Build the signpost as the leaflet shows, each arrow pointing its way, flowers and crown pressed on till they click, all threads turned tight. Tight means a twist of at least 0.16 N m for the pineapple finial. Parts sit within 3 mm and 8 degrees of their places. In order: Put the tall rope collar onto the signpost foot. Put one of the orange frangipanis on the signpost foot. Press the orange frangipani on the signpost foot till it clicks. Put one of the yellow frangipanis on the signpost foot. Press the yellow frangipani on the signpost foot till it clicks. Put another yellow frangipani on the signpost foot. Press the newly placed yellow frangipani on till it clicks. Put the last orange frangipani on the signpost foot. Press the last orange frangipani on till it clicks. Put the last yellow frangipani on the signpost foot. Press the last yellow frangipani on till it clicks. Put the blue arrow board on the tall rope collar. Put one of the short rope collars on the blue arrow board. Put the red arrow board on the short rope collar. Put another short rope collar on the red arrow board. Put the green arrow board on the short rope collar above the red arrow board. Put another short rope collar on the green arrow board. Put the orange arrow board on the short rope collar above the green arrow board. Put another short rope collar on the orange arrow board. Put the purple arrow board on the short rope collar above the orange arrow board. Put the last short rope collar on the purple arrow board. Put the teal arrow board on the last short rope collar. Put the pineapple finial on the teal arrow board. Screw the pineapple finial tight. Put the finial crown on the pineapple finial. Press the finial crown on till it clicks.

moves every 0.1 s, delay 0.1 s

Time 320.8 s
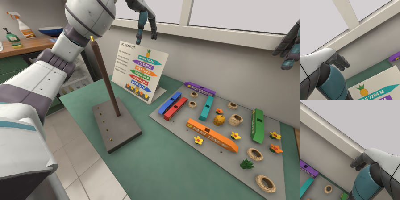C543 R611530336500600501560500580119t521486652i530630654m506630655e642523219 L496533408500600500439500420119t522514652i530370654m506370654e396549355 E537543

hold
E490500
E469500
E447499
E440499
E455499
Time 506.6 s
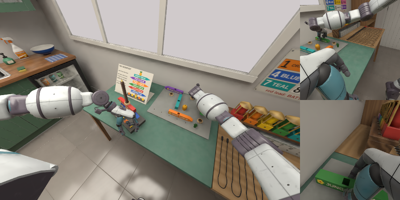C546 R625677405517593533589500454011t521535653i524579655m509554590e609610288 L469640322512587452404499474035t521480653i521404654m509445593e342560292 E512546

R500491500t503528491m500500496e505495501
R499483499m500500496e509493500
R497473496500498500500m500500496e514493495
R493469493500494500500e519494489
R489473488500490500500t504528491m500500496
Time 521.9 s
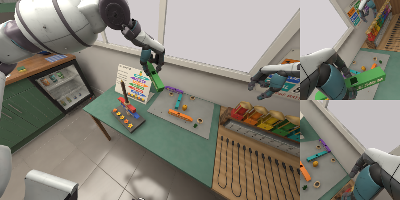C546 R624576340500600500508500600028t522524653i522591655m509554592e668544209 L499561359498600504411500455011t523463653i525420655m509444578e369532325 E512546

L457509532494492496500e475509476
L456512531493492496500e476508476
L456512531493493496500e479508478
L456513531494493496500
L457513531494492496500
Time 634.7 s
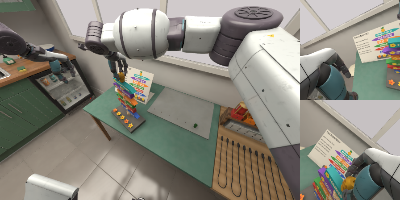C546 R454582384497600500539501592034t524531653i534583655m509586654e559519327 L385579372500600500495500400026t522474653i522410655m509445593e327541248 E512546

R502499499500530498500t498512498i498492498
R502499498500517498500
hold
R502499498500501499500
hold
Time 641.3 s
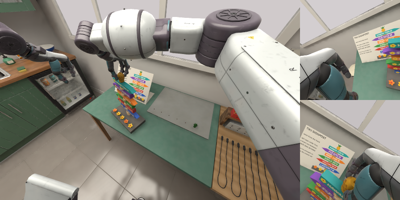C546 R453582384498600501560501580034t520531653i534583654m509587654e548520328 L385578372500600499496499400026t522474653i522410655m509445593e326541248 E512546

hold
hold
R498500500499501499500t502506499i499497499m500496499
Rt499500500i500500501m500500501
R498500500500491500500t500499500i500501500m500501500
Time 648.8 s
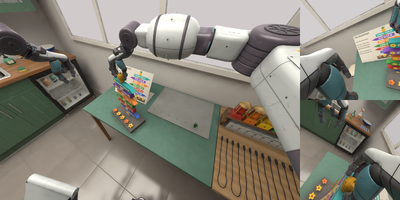C546 R454582383500600500412500547046t521525653i534591655m509592655e580532325 L385579373500600499496499400026t522474653i522410655m509445593e326541248 E512546

R500500500498464500500e482526506
R500500500499462500500
R500500501499459500500
R501501501499461500500e458512507
R500501501498466499500e461495505
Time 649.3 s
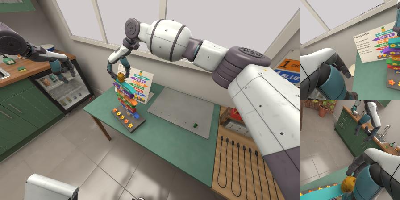C546 R454582384500600500403500477046t521525653i534591655m509592655e566544328 L385578372500600499496499400026t522474653i522410655m509445593e326541248 E512546

R500500500499476499500e470486503
R500501499499488499500
hold
hold
hold
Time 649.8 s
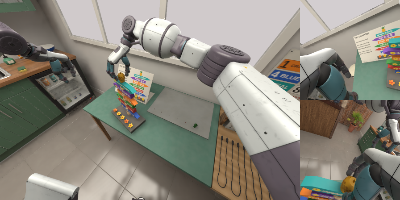C546 R455582384500600499413500450046t521525653i534591655m509592655e559541330 L385579373500600499496499400026t522474653i522410655m509445593e326541249 E512546

hold
R499500500500501500500t501501500i500498500m500498500e502495500
R499500500500502500500t501504500i500495500m500495500e503492500
R500499500500503500500i500495500m500495500
R501500500500503500500t500504500i500495500m500495500
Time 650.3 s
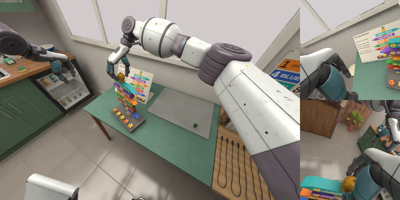C546 R455582384501600499413500451043t521526653i534589655m509590655e559539329 L385579373500600499496499400026t522474653i522410655m509445593e326541248 E512546

R501500500500503500500t500503500i500495500m500499500
R501500501500505500500t500503500i500495500
R500500501500513500500t500501500i500499500m500498499
R500500500500522500500t500505499i499497499m500495498e527493497
R500500499501531500500t501510498i499495498m500493498
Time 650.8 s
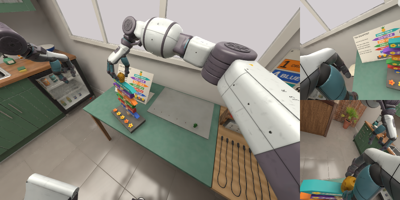C546 R455582384501600499407501462036t521529653i534585655m509588655e563539329 L385579373500600499496499400026t522474653i522410655m509445593e326541248 E512546

R501500499501538500500t502512497i499494498m500493498
R500499499501539501500t502512498i499494499e532470490
R500500499501536501500i499493499
R499500499501534501500e513459490
R499500499500534501500m500492498
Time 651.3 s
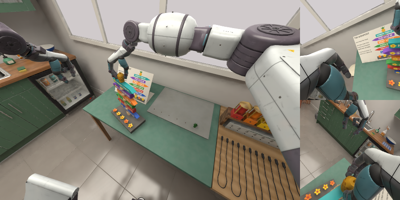C546 R454582384501600499404502526034t521531653i534585655m509586654e578525325 L385578373500600500496500400026t522474653i522410655m509445593e326541248 E512546

R499500499501533501500
R499500499501532500500
R499500499501532500500e488475495
R498500500501535500500e489501503
R498500500501537500500e488521509
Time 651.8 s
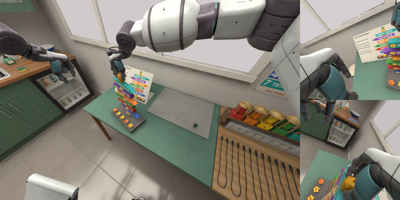C546 R454582384499600498442501581034t521530653i534584655m509586655e575507322 L385579373500600499496499400026t522474653i522410655m509445593e326541248 E512546

R498500500501541500500e477517510
R497499500501546499500
R496499500501549498500e454507509
R496499500501549498500e453528512
R497499501501544499500t504513497m500494498e455525509
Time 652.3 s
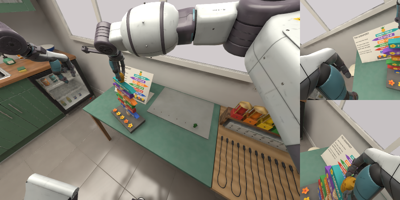C546 R453582384498600499521501598034t520530653i534583655m509586655e558517327 L385578372500600499496499400026t522474653i522410655m509445593e326541248 E512546

R497499500501534498500
R498499499500522498500
R498499499500510499500
hold
hold
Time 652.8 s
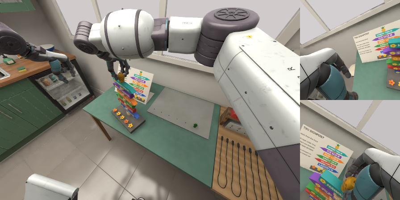C546 R453582384498600500561501579034t521531653i534583655m509587655e547520328 L385578372500600499496499400026t522474653i522410655m509445593e326541248 E512546

R498499500500501499500t502508498i499496499m500494498
Rt500503500i500499500m500498500
R498499499500491500500t499500500i500501500m500501500
R498499499500478500500
R499500498499464501500t500499500i500501500m500500499
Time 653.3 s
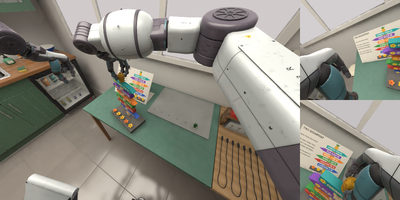C546 R453582384499600500558500582036t521530653i534584655m509588655e548520328 L385578372500600499496499400026t522474653i522410655m509445593e326541248 E512546

R501501498499453501500t500498500i500501500m500500499e551519499
R503500498500449501500t500496500i500503500m500502500
R503500499500450501500t500495500i500507500m500504500
R502501500499453502500e541506494
R501501499499456502500m500501500e531484491
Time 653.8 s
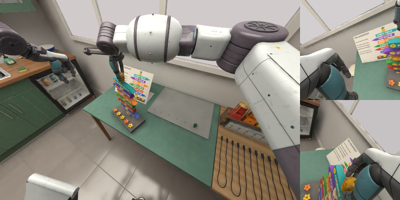C546 R453582384501600500479501598042t521527653i534587655m509591655e570527327 L385579373500600500496500400026t522474653i522410655m509445593e326541248 E512546

R501500500499459502500m500499500e521481492
R501498500499463502500
R502501501499466502500
R503501502499466501500
R502500502499465501500
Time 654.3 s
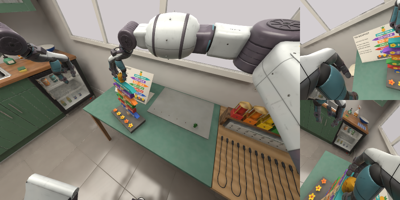C546 R453582383501600500418501557047t521525653i534591655m509592655e581526325 L385579373500600499496499400026t522474653i522410655m509445593e326541248 E512546

R501501501498465501500
R500501500498464500500
R500500500499461500500
R500500500499459500500
R500501501499463500500e461500506
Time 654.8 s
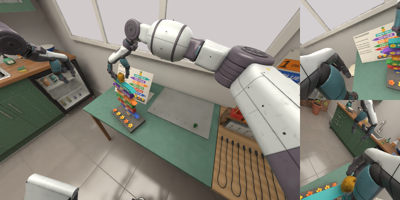C546 R454582384500600500400500493047t521525653i534591655m509592655e572542327 L385578373500600499496499400026t522474653i522410655m509445593e326541248 E512546

R500501501499470499500e465483504
R500499500499482499500
hold
R501501499499499499500
hold
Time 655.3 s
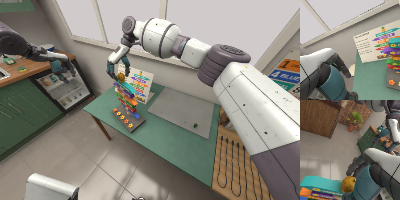C546 R455582384500600499413500450047t521525653i534592655m509592655e559541329 L385579373500600499496499400026t522474653i522410655m509445593e326541248 E512546

Rt501501500i500498500m500498500e500495500
R499500500500501500500t501504500i500495500m500495500
R499500500500502500500t500505500i500494500m500494500e503492500
R500500500500502500500i500494500m500494500
R501499500500503500500t500504500i500494500m500499500
